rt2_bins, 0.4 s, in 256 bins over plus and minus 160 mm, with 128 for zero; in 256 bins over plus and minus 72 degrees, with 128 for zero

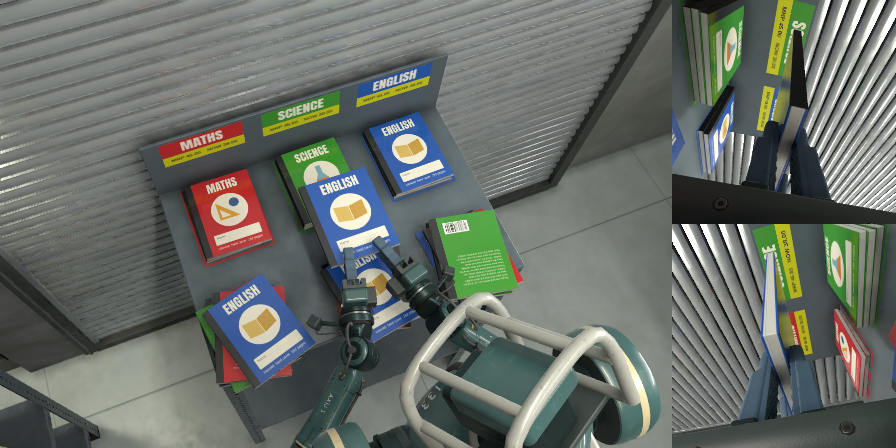R 485 -33 1034, 96 27 1, 0 1 -100, 12. L 485 35 1035, 96 -27 0, 0 -1 100, 12. Base. Camera -15 287 2302, 41 -18 -90, -37 -93 2

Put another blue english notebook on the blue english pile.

0 128 128 128 128 128 128 255 128 129 127 128 128 128 163 128 128 128
